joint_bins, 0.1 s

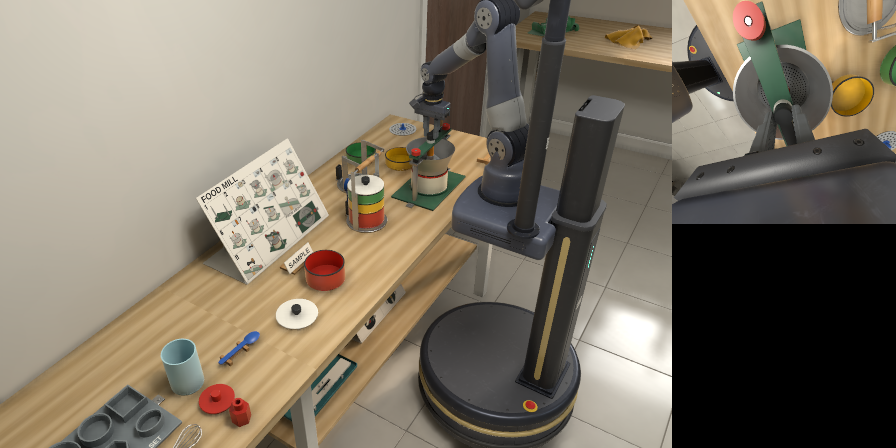R joints 21 22 107 0 51 -111, 385 -123 219, 0 0 -100, 100 0 0, 25. Torso joints 572. Base. Camera -469 1530 1182, 50 -64 -59, -81 -58 -5

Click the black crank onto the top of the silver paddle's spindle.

128 128 128 128 128 128 0 128 128 128 128
